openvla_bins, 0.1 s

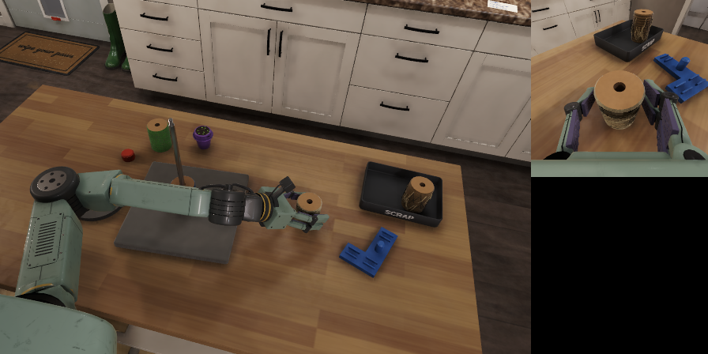R 108 77 955, 76 7 65, 44 68 -59, 73. Base. Camera 806, 4 -67 -74

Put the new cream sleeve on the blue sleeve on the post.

128 128 128 128 128 128 111 128 128 128
